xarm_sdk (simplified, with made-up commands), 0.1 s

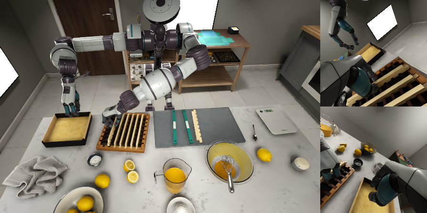R 649 -539 179, 0 -1 -100, 99 -14 0, 15, tips 21 40 153, 30 75 154, 6 76 155. L 674 -345 74, 3 -6 -100, 19 98 -5, 5, tips 21 -45 153, 29 -70 154, 6 -71 154. Base. Camera 1414 -140 913, -71 8 -70, 10 99 0
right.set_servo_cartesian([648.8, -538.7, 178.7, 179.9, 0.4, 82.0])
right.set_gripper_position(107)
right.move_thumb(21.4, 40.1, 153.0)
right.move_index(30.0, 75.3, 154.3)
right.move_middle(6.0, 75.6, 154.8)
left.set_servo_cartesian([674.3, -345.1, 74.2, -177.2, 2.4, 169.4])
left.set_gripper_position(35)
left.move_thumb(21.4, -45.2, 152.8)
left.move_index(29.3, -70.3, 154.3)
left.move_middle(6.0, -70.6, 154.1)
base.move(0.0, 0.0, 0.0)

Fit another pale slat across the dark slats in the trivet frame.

right.set_servo_cartesian([649.0, -538.6, 178.5, 179.9, 0.4, 82.0])
right.set_gripper_position(103)
right.move_thumb(21.2, 40.1, 152.9)
right.move_index(30.0, 75.4, 154.3)
left.set_servo_cartesian([674.3, -345.0, 68.2, -177.3, 2.4, 169.5])
left.set_gripper_position(0)
left.move_thumb(22.5, -58.3, 148.8)
left.move_index(29.7, -61.7, 151.2)
left.move_middle(6.2, -65.9, 152.2)
base.move(0.1, 0.2, 0.0)
